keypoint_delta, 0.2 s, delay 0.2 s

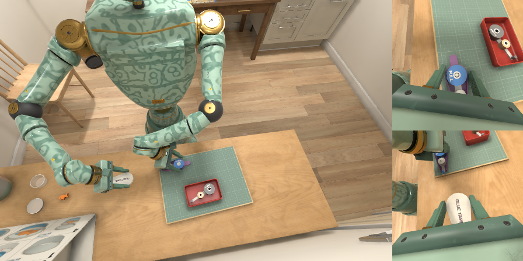R -272 795 207, 60 79 12, 21 -1 -98, 54. L -59 843 291, 62 78 -8, -13 1 -99, 56. Base. Camera 1727, 2 88 48, 100 -2 0

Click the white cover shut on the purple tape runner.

R501500500502499491498500510 L500494500500501496501501505 B500500500
